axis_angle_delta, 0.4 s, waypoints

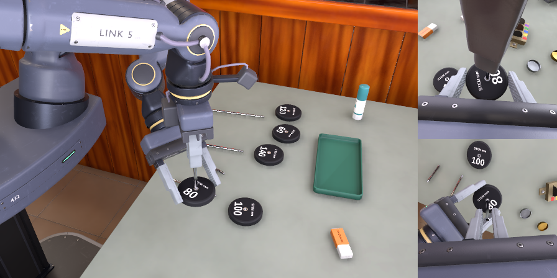R 478 80 182, 0 0 -100, 65 -76 0, 15. L 478 80 105, 67 -37 -64, -48 -88 0, 69. Camera 765 -372 628, -39 69 -61, 88 48 -2

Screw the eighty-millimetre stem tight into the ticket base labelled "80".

right position: 0.1 0.0 0.0; rotation: -0.05 0.04 1.00 2.5; gripper: 0.0
left position: 0.0 0.0 0.1; rotation: -0.49 -0.87 0.07 0.1; gripper: 5.9
